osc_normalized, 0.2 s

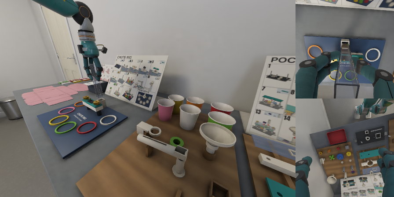R 285 -331 370, 0 0 -100, 0 100 0, 126, tips 0 -75 146, 12 74 147, -12 74 147. L 321 572 172, 0 0 -100, 18 -98 0, 18, tips 0 19 145, 12 -16 147, -12 -17 146. Base. Head 46 24. Camera 173 67 269, 64 66 -41, 72 -70 0

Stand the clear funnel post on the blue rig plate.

[0.000, 0.000, 0.000, 0.000, 0.000, 0.000, -1.00, 0.000, 0.000, 0.000, 0.000, 0.000, 0.000, 0.000, 0.000, 0.000, -0.002, 0.003, -0.036, 0.000, 0.000, 0.000, 0.95, 0.000, 0.000, 0.000, 0.000, 0.000, 0.000, 0.000, 0.000, 0.000, 0.000, 0.000, 0.000, 0.000, 0.000]
